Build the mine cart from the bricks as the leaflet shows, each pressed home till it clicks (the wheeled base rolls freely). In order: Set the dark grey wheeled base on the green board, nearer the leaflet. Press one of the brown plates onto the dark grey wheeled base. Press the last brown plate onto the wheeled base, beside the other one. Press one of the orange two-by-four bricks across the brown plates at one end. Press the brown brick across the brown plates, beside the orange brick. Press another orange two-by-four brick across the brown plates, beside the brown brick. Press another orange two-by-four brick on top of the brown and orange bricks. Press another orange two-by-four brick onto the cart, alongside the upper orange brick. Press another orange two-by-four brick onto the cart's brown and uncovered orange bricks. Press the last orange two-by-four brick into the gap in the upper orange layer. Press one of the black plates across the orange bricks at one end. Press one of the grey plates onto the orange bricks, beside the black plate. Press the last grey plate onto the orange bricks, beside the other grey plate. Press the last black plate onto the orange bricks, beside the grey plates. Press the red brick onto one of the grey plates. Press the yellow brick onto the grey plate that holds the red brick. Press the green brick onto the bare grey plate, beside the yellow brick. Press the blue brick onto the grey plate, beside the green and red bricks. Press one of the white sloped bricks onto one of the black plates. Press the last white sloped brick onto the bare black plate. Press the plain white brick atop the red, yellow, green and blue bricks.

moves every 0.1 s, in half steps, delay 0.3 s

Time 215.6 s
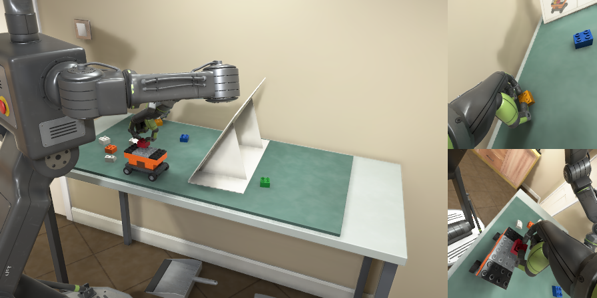C527 R435648539500600500406500534007t517532607i518563608m507545563r490543556l478542551e498575474 L431669636501600500409500458011t518472606i517434608m506456574r490460566l479461560e345608588

hold
hold
hold
R501510496 Lt500499500i500501500
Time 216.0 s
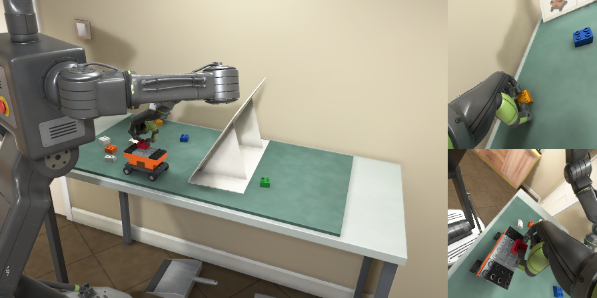C527 R435648539500600500406500534007t518532607i518563608m507545563r490543556l478542551e498576474 L431670636501600500409500458011t518472606i517434608m506456574r490460566l479461560e345609588

R501516496 Lt500496499i500504499m500500499r500500499l500500499
R503522494 Lt500493498i501506498m500500497r500500497l501500497
R501524493499500499500 Lt500492497i501507497
R503528491 Li501507497m500500497r500500497
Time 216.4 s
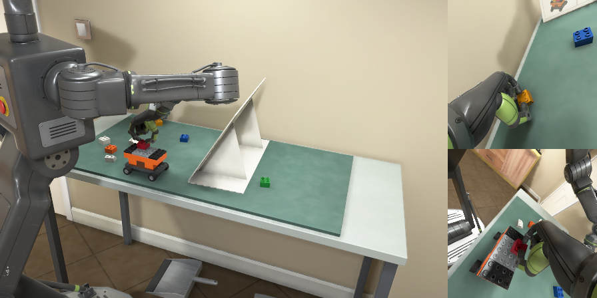C527 R435649539500600500406500534007t518532606i518563608m507545563r490543556l478542551e498576474 L431670636501600500409500458011t518471606i517435608m506456574r490460566l479461560e345609588

R504530490 Lt501493497m500500497r500500497l501500497
R504530490 Lm500500497
R504528490 Lt501493497m500500497r500500497
R504518493 Li501508497m500500497r500500497l500500498
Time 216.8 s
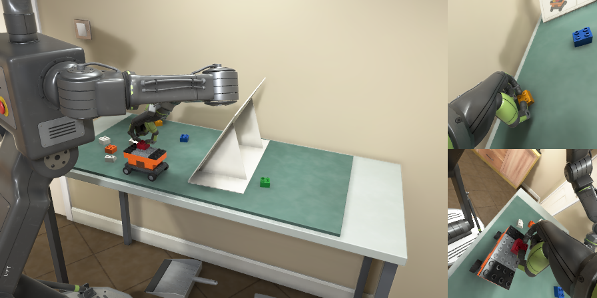C527 R435650539499600500406499534008t518532605i518564606m507545563r490543556l478542551e498577474 L431670635501600500409500458007t517469606i518437607m506456570r490460562l479461556e345609588

R503508494e497500506
R500502497e499494504 Lt500492497m500500497r500499497l500500498
R500498497500500500500e500498500
R500498497
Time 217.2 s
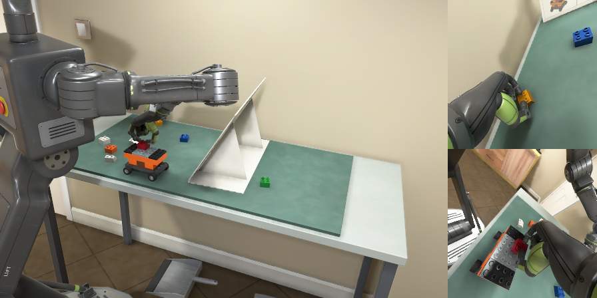C527 R435650539500600500406500534008t518531606i518563606m507545563r490543556l478542551e498577475 L431670636501600500409500458007t518469606i518437608m506456567r490460559l479461554e345609588

Lm500499498r499499499l500499499
hold
hold
Rt500507497i501494497 L500490497t500494497i501506497r500498499l500499499
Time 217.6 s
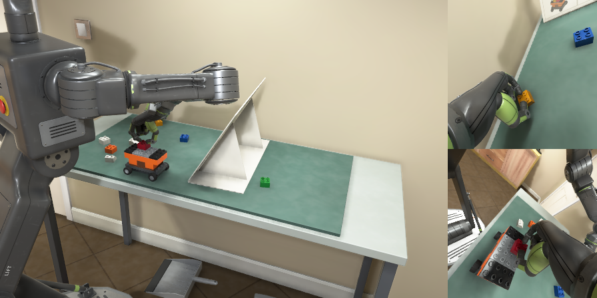C527 R435649539500600499406500534007t518531607i518563607m507545563r490543556l478542551e498576474 L432670636501600500409500458007t518469606i518437608m506456565r490459557l479461552e345609588

R500496497t500502499i500498499 L500480494t500493497i501507497
R503486494t500499500i500501500 L501468487501502501500t500494497i501506497l500499499
R508476488500502500500t500497500i500503500 L504460476501504501500
R523474470501508499500 L506458456500510500500
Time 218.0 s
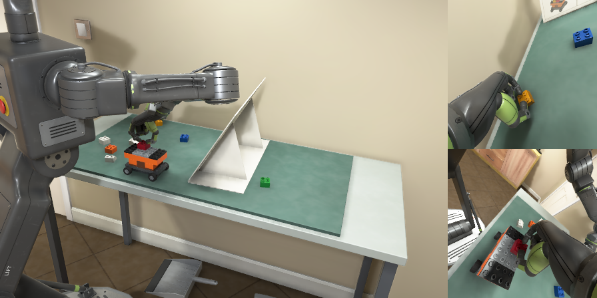C527 R435649539500600499406500534007t518531607i518563608m507545563r490543556l478542551e498576475 L431669636500600500409500458007t518469607i518437608m506455563r490458556l478459551e345608588

R541478448501516499500m500499503r500499502l500499502e525478433 L508462439500514500500e492496503
R558488431500520500500m500499507r501497503e528482407 L511468425500518500500e482490505
R567498421500524500500m500498507r500498506l501498505e523488392 L512472418500520500500
R570502415500526500500m500500506r500499504l500499504e516494379 L511476416500520500500
